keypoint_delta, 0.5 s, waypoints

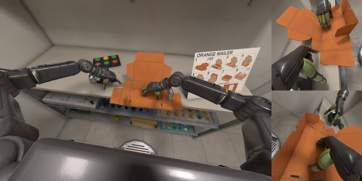R 103 532 341, -1 100 2, -95 -1 30, 80, tips 16 -2 124, 21 93 126, 4 93 125, -13 95 122, -28 96 107. L -165 504 416, 0 100 -1, -92 0 -40, 72, tips 15 12 123, 15 -106 124, 6 -43 74, -10 -40 66, -22 -39 60. Base. Head 8 54. Camera 1408, 0 80 59, 100 0 0

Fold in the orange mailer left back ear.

R502517499498499498506502494t499502500i501501500m501500500r500500500l500500500 L535508513503500503495501499t500500500i500500500m500500501r500500500l501500499 B500500500
